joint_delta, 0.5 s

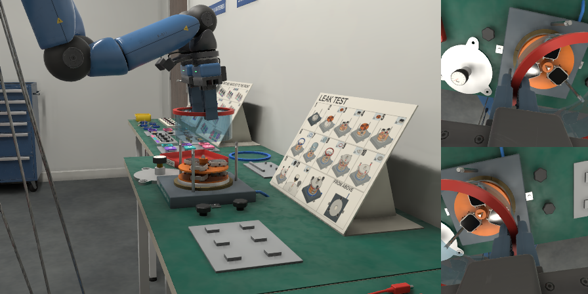R joints -10 10 103 -3 -107 11, 501 -149 222, 10 -3 -99, -4 -100 3, 11. L joints -29 18 92 -4 -105 26, 506 -1 222, 11 2 -99, -3 -100 -3, 11. Torso joints 842. Base. Camera 174 -1214 342, 31 93 -18, 95 -31 1

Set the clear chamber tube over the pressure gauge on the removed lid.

R459494509488495536489 L521471544497484480490 B500500500
